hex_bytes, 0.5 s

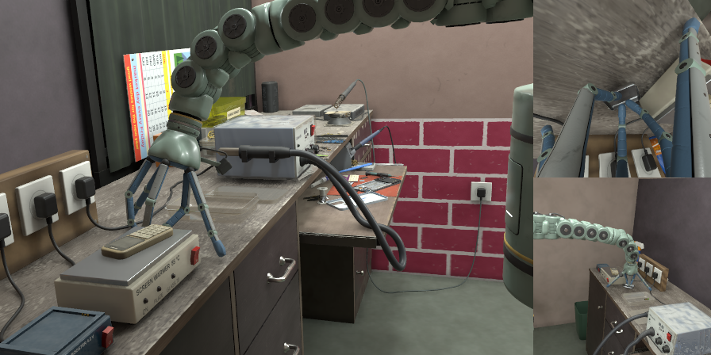R -223 341 914, -33 90 -30, -62 -44 -65, 12, tips 0 -11 192, 135 -44 168, 7 10 191, -8 10 191, -136 -44 168. Camera 361, -1 25 97, 100 5 0

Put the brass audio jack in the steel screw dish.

8516BB7809987CD78AED88007F07FE800800800800800800800800800800800800
